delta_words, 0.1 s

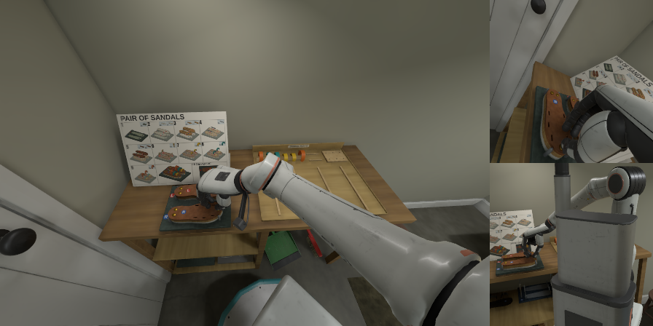R -109 514 294, -16 98 8, -89 -18 42, 11, tips 21 52 175, 33 84 178, 9 84 178, -14 57 93, -30 56 85. Base. Head 43 46. Camera 1386, 0 72 69, 100 0 0

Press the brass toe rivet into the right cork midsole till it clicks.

R left 2 down 18 near 1 tipaway 0 open 12t500489504r500500500l500500500 B500500500
